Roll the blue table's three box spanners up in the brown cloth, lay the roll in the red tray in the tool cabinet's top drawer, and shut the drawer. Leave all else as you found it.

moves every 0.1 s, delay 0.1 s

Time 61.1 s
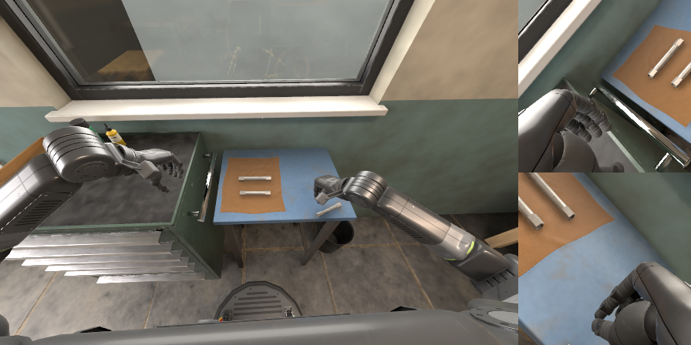C549 R553636337500600500472500596000t515540625i516552626m506544574r490540566l479539559e620597263 L437599329500600500472500404040t515481624i521426625m504426625r488425622l473423609e372582262 E497549

Rt502513495i503485495r500500497l501500497
Rt501504499i501495499m500500497r500500497l501501497
Rm500500497r500500497l501501498
Rt500504499i499497499m500500497l500501498
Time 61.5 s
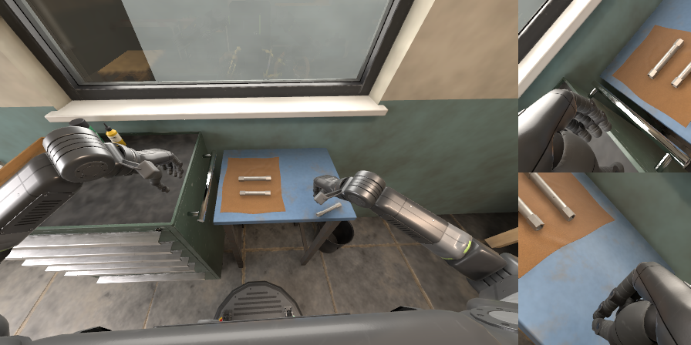C549 R553636337500600500472500596000t515540624i518550625m506544571r490540563l479540556e619597263 L437599329500600500472500404040t515481624i521426625m504426625r488425622l473423609e371582262 E497549

R505500497500498500500t500503499i500498499
R517501491500495500500t500493500i499508501m500500501r500500501l500499501
R526501486500492500500t500481500i498521501m500500505r500501503l500500503
R528502485500491500500t500478500i498526501m500500505r500500504
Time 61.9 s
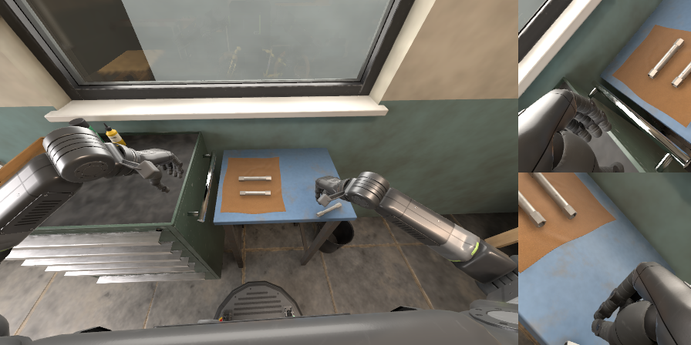C549 R556637336500600500469500595000t515538625i517551625m506544569r490540561l479540555e623594260 L437599329500600500472500404040t515481624i521426625m504426625r488425622l473423609e372582261 E497549

R522501489500493501500i499522499r500500502l500500502
R511500495i499510499r500500502
Rm500500501l500499501
Rt501500499i500499499
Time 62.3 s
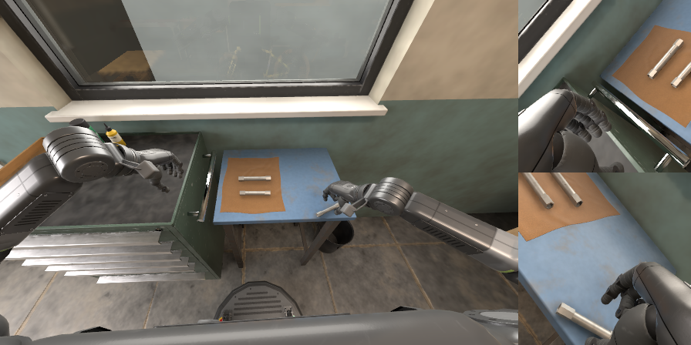C549 R564637331500600500460500592029t514517625i515578626m506544574r490540565l478540558e630582254 L436599329500600500472500404040t515481624i521426625m504426625r488425622l473423609e371582262 E497549

Rt500501500l500500501
Rt500501500
R500500500t500502500i500498500
R503506501500500499500t500505500i500495500
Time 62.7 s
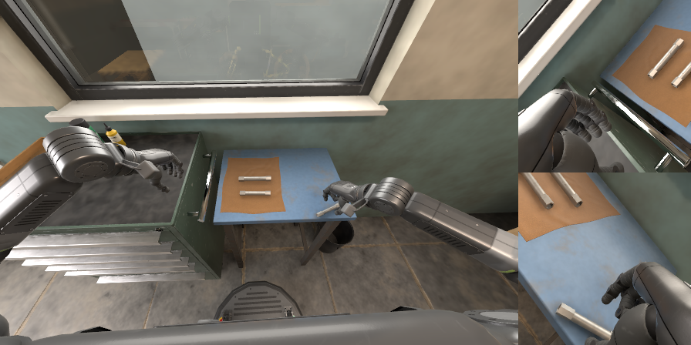C549 R564637331500600500460500592027t515517624i515576625m506544574r490541566l478540559e630582254 L437599329500600500472500404040t515481624i521426625m504426625r488425622l473423609e371582262 E497549

R506514503500499499500
R505518503t500504500i500495500
R503517502t500499500i500499500
R501513501t500504499i500495499m500500499r500500499
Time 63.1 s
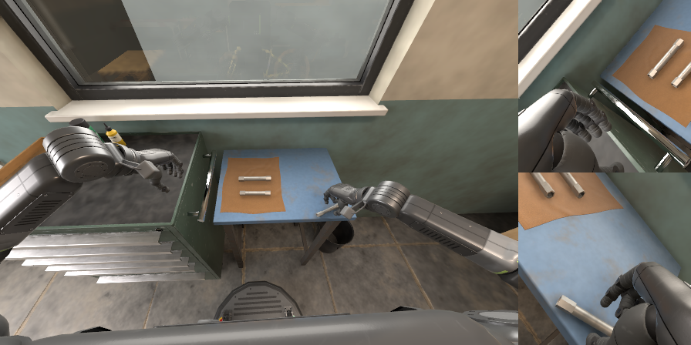C549 R566644332500600500459500591020t515522624i515571625m506544574r490541566l478540559e629584253 L437599329500600500472500404040t515481624i521426625m504426625r488425622l473423609e371582262 E497549

R500510500t500501500i500499500m499500500r500499500
R500505500t500502500i500498500m499500500
Rt501508499i501492499m500500498r500500499l501500499
Rt500500501i500499500m501500500r500501500l501499500
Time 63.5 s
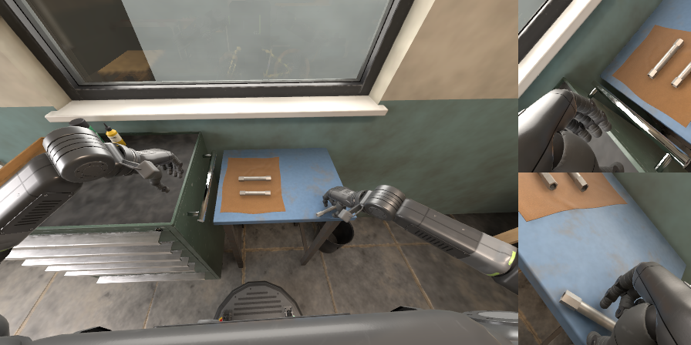C549 R566647332500600500459500591015t515525624i516567625m506543573r490540566l479540559e629586253 L437599329500600500472500404040t515481624i521426625m504426625r488425622l473423609e371582262 E497549

Rt500506499i500495499m501500500r500500499l500500499
Rt499497501i499504501m500500502r500500501l500500501
R500500500t500498500
R499501500
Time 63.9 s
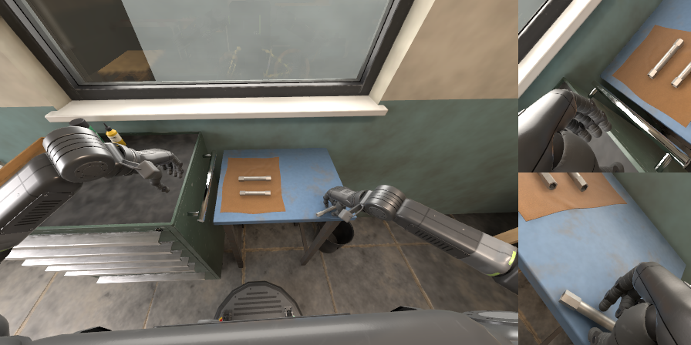C549 R567647332500600500459500591013t515527624i515567625m506543574r490540566l479539559e629586253 L437599329500600500472500404040t515481624i521426625m504426625r488425622l473423609e371582262 E497549

hold
R500501500
R500501500
R500501500
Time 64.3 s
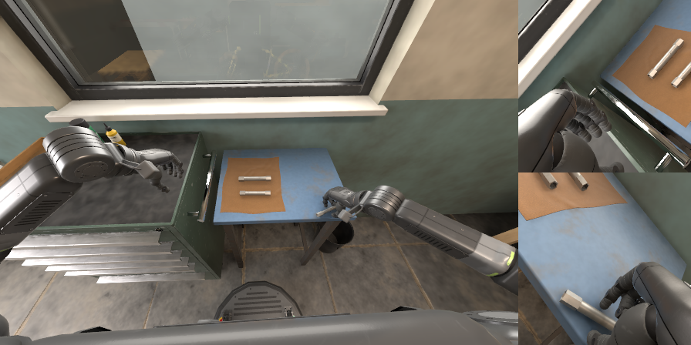C549 R566648333500600500459500591016t515525624i515569626m506543575r490540566l479539560e628586253 L437599329500600500472500404040t515481624i521426625m504426625r488425622l473423609e371582262 E497549

R500501500
R500502500
hold
Ri500501500
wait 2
R500501499t500502500i500499500
Rt500504500i500496500
Rt500504500
Rt500504500i500495500
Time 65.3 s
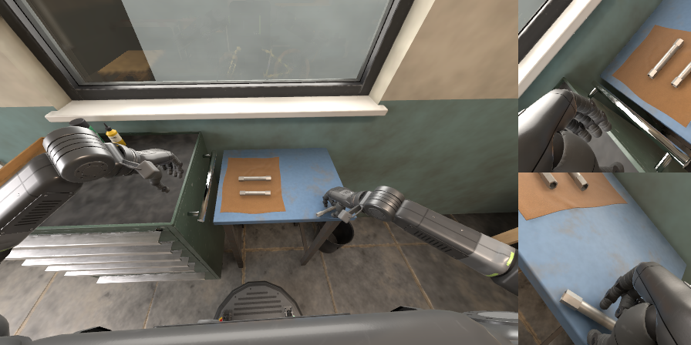C549 R566648333500600500459500591014t515526624i515568625m506543575r490540566l479539560e628586253 L437599329500600500472500404040t515481624i521426625m504426625r488425622l473423609e371582262 E497549

Rt500504500i501494500
Ri501494500
Rt500503500i501493499
R501501499t500503500i501492499
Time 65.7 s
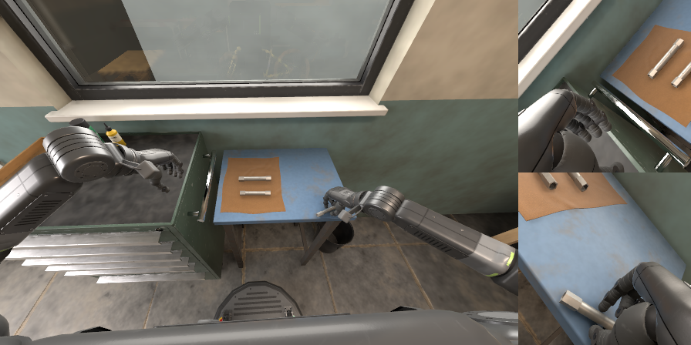C549 R566647333500600501459499591007t515531624i515564626m506543575r490540566l479539560e629586253 L437599329500600500472500404040t515481624i521426625m504426625r488425622l473423609e372582262 E497549

Rt499503500
Rt499504500i500495500
Rt500502499i500497499m500500499
Rt501508497i501491496m500500497r500500498l500500498
